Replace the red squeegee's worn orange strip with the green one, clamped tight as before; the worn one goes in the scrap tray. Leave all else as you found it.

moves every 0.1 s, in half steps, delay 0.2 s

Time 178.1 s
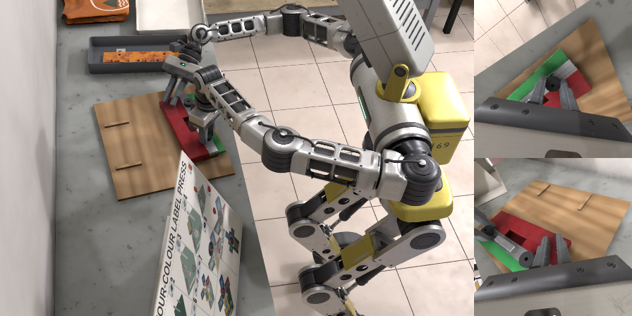C550 R467817567463555425410500544014e557785626 L496818536500600500441500419026e538760478

hold
L498500502500500500510
hold
hold
hold
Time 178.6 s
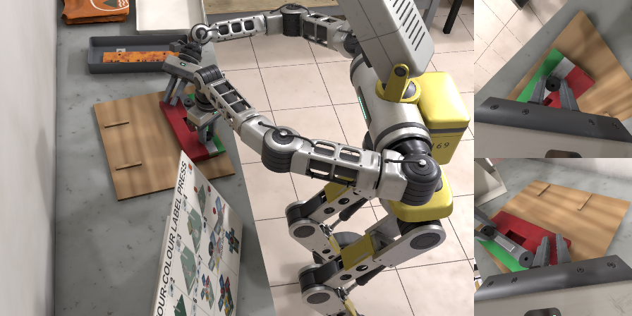C550 R467817567463555425410500544014e557785626 L496818536500600500434500425031e538760478

L500502500500488498500
L500502500500450498500
L500502500500412500500
L498502500500394500500
L498502500500390500500
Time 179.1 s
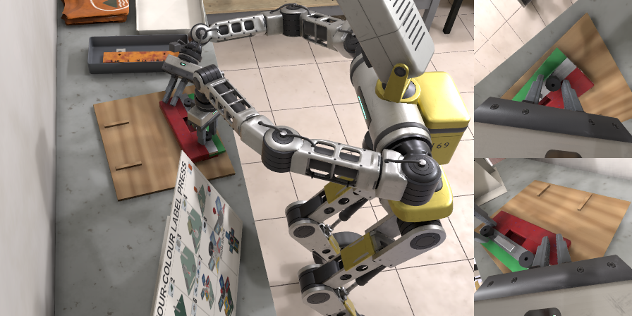C550 R467817567463555425410500544014e557785626 L496818537500600500447500415036e538760479

L498502502500392500500
L498502502500392500500
L498500502500392500500
L500500500500392500500
L500502500500392500500
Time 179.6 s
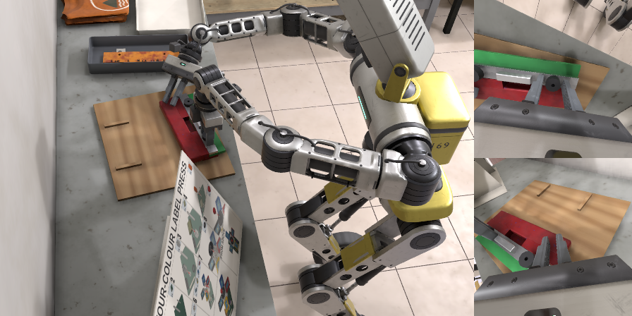C550 R467817567463555425410500544014e557785626 L496818537500600500543500410036e538760479

L498502500500390500500
L498502502500390500500
L498502502500392500500
L498500500500392500500e500506500
L498500500500392500500
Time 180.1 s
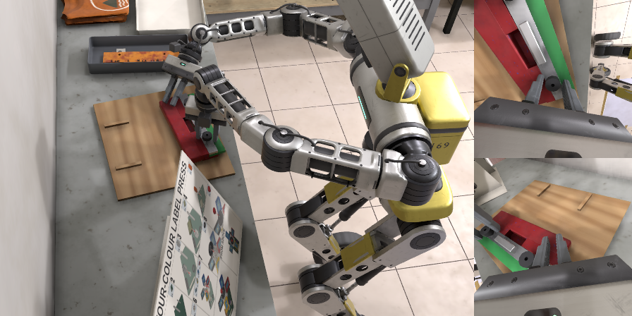C550 R467817567463555425410500544014e557785626 L496818537500600500600500490036e538760479

L500502500500392500500
L500502500500392500500
L500502500500392500500
L498502500500392500500
L498502502500392500500
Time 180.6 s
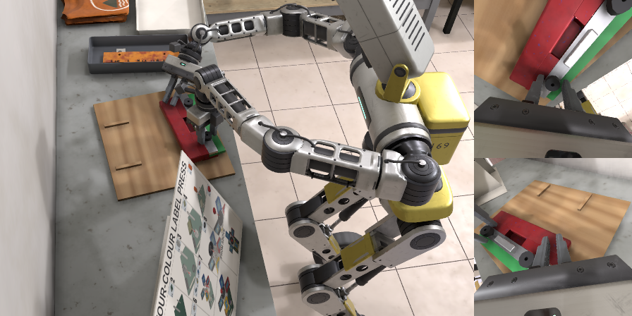C550 R467817567463555425410500544014e557785626 L496818537500600500561500579036e538761479

L498500502502390500500
L500500500500390500500
L498502500500392498500
L500502502500392500500
L500502502500392500500
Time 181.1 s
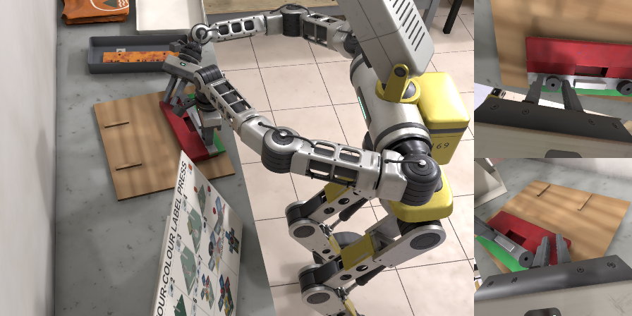C550 R467817567463555425410500544014e557785626 L496818536500600500464500593036e538761478

L498502500500392500500
L498502500500402500500
L498500500500442500500
L498500500500480500500
hold
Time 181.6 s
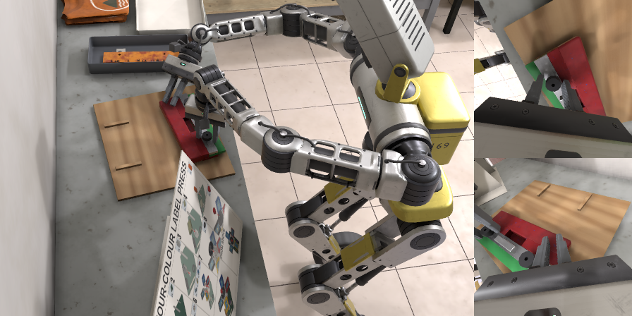C550 R467817567463555425410500544014e557785626 L496818537500600500402500521036e538760478

L500502502500500498482
hold
hold
hold
L500502500500512500500
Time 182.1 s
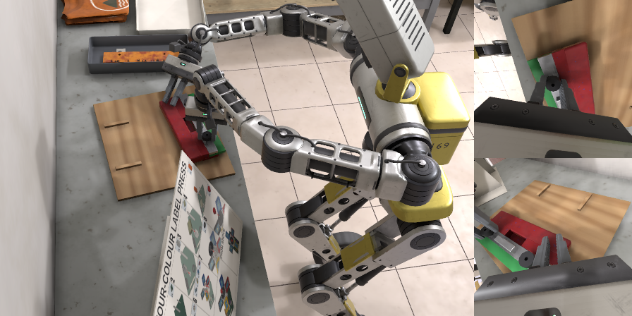C550 R467817567463555425410500544014e557785626 L496818537500600500401500512026e538760479

L500502500500550500500
L500502500500588500490
L500502500500606500500
L500502500500608500500
L500502500500608500500
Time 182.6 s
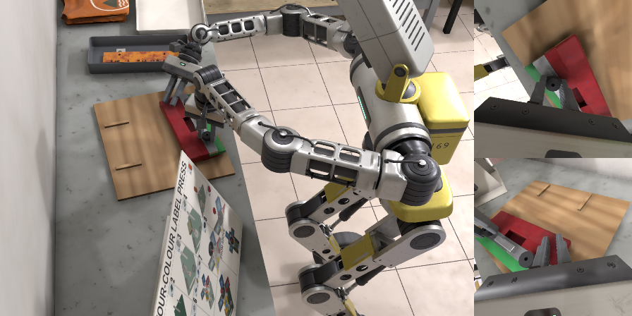C550 R467817567463555425410500544014e557785626 L496818537500600500411500545026e538760478

L500502500500610500500
L500502500500610500500
L500502500500608500500
L500502500500608500500
L500502500500610500500
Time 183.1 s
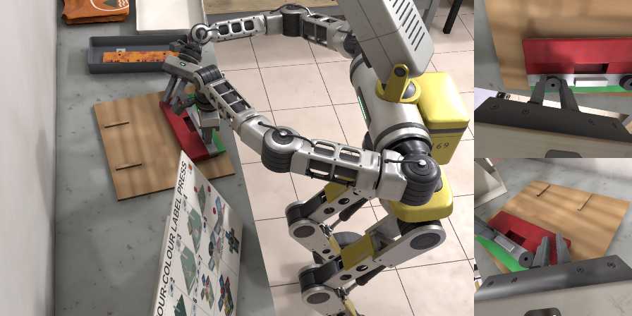C550 R467817567463555425410500544014e557785626 L496818537500600500492500600026e538760479

L500502500500610500500
L500502500500610500500
L500502500500608500500
L500502500500608500500
L498502500500610500500
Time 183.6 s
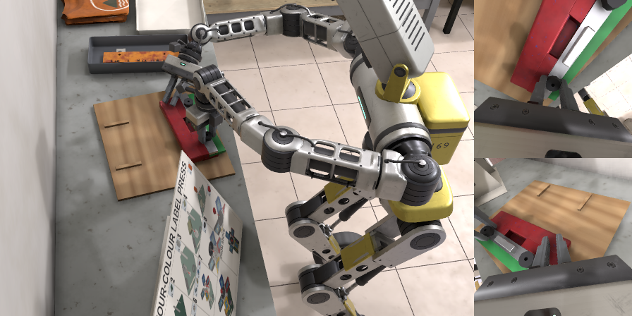C550 R467817567463555425410500544014e557785626 L496818537500600500580500560026e538760479

L498502500500606500500
L498502500500586500500
L500502500500568500500
L500502500500560500500
L498502500500558500500
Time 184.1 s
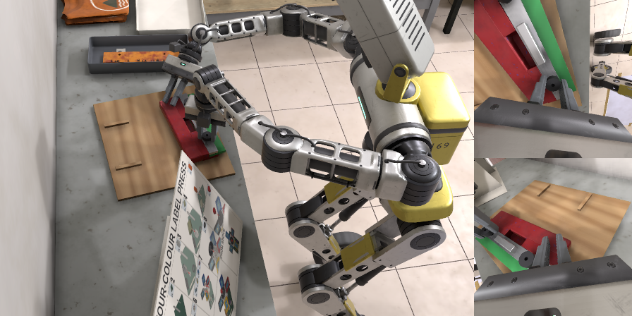C550 R467817567463555425410500544014e557785626 L496818537500600500595500470026e538760479

L498502500500552500500
L498502500500544500500
L498502500500540500500
L500502500500538500500
L500502500500524500500
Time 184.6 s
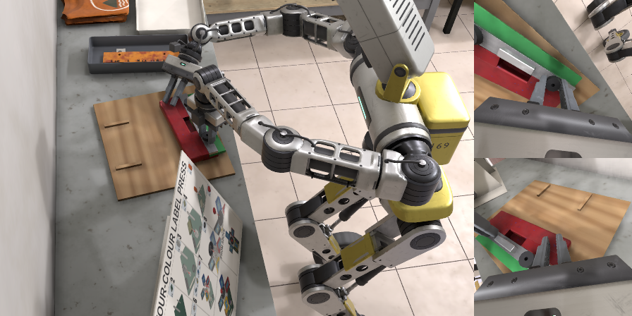C550 R467817567463555425410500544014e557785626 L496818537500600500569500428026e539760479

hold
hold
L498502500500502500514
hold
hold
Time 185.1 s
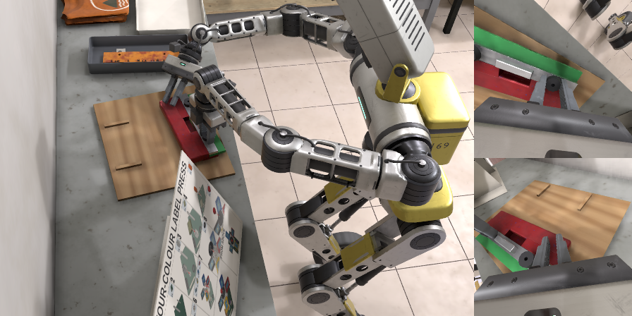C550 R467817567463555425410500544014e557785626 L496818537500600500556500417026e538760479

hold
R504514503 L500498502500500498500
R504498501 L502488502505492493500
R503476505502498498511 L503474505510482488500
R503438515502496498500 L506456503516470479500
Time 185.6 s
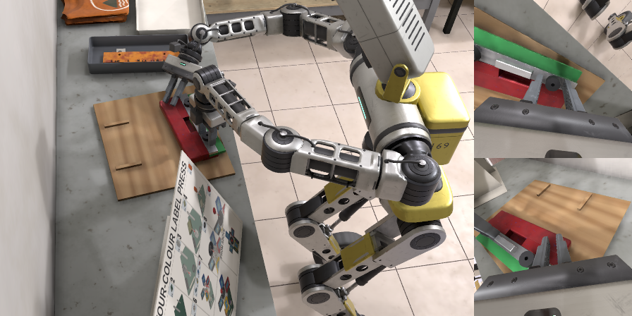C550 R467817567463555425410500544014e557785627 L496818537501600501556500417040e538760479

R508416532502496498535 L510444500523462474507
R512420553502496500500 L514444490527458475500
R514432564502496500515 L520450481531458475514
R515444562 L525454474533458478500
R513456551500498500506 L526456468534458480508
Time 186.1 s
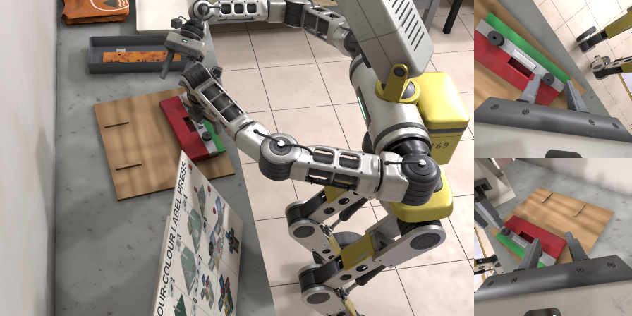C550 R469800576466557425409500541063e558778630 L499805536517596524580500440054e537759471

R508470534 L524458468536458484500
R505482519500498498500 L522458468535458486508
R503492507 L522462472530464489500e527538409
L517468477526472493500e527532430
L511480486519480495500
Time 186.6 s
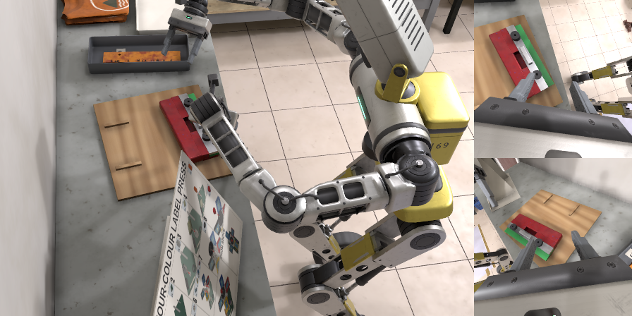C550 R472791586468557425408500540070e561773633 L505793527514579559597501476070e538765441

L506488491511488496500
hold
L500498500502500500500
hold
L500502500500500500500
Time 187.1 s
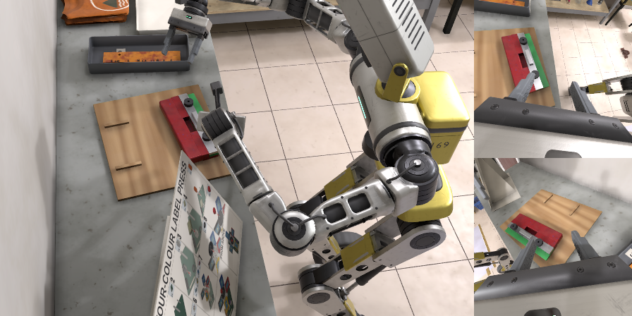C550 R472791586468558425408500540070e561773633 L507789524508571570599500489070e543770429

hold
hold
L500500500
hold
hold
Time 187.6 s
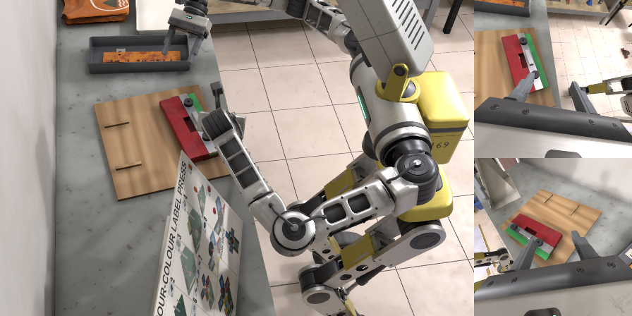C550 R472791586468558425408500540070e561773633 L507789524508571570599500489070e543770429

hold
hold
hold
hold
hold
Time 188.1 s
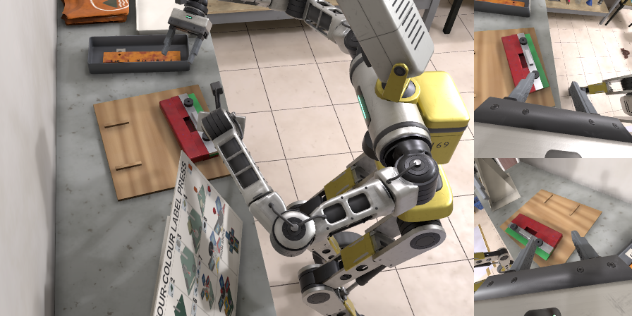C550 R472791586468558425408500540070e561773633 L507789524508571570599500489070e543770429

done
